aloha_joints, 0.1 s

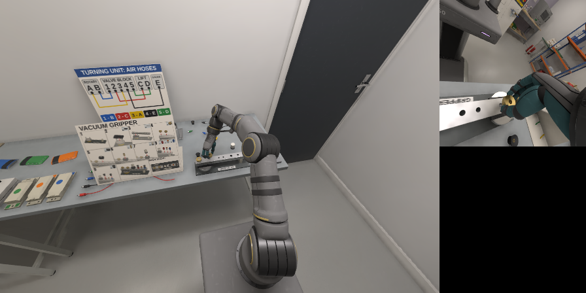R joints 14 52 29 61 8 93 -124, 501 88 954, 0 0 -100, -68 73 0, 21, tips 13 22 104, 18 55 105, 3 56 105. Torso joints 545. Base. Camera 19 142 1518, 68 -15 -72, -21 -98 0
[0.236, 0.900, 0.506, 1.066, 0.139, 1.617, -2.165, 0.26, 0.013, 0.022, 0.104, 0.018, 0.055, 0.105, 0.003, 0.056, 0.105, 0.545, 0.000, 0.000, 0.000]

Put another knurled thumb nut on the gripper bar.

[0.236, 0.901, 0.506, 1.073, 0.139, 1.609, -2.166, 0.08, 0.014, 0.034, 0.101, 0.017, 0.046, 0.103, 0.003, 0.051, 0.104, 0.545, 0.000, 0.000, 0.000]
